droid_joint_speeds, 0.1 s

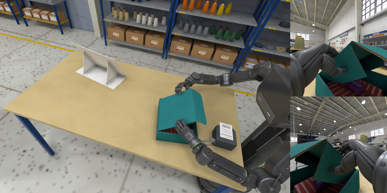R joints 21 34 -19 95 114 -36 -28, 563 -118 178, 15 90 -42, 78 16 61, 50, tips 11 7 105, 18 69 105, 4 70 105, -10 70 102, -23 68 92. L joints 23 31 -18 90 114 -41 -30, 570 116 176, 11 -90 -41, -77 19 -61, 35, tips 12 -15 104, 18 -62 105, 4 -64 105, -10 -66 102, -23 -64 92. Torso joints 715. Base. Camera 788 648 906, 2 -70 -72, -99 -10 7

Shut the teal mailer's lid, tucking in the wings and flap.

[-0.08, 0.77, -0.18, 0.65, -0.43, 0.55, 0.85, 0.22, 0.000, -0.016, -0.001, 0.000, 0.016, 0.000, 0.000, 0.022, 0.000, 0.000, 0.011, 0.000, 0.005, 0.019, 0.000, 0.00, 0.00, 0.00, 0.00, 0.01, -0.01, -0.01, 0.58, 0.000, 0.000, 0.000, 0.000, 0.000, 0.000, 0.000, 0.000, 0.000, 0.000, 0.000, 0.000, 0.000, 0.000, 0.000, 0.000, 0.000, 0.000, 0.00]
